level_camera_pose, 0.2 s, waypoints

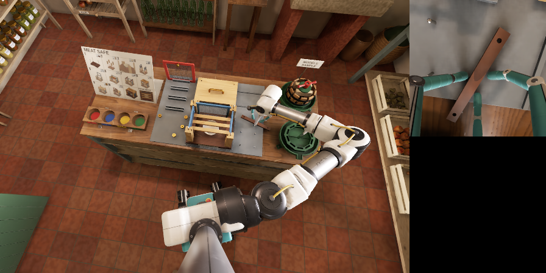R 316 1050 502, 1 100 0, 49 0 87, 39, tips 0 -26 199, 23 13 199, -23 13 199. Base. Camera 1072, 0 93 36, 100 1 0
R579763376501600500549500587039t500500500i500500500m500500500 B500500500

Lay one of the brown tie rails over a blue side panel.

R579763375500600500549500587035t500503500i497498500m503498500
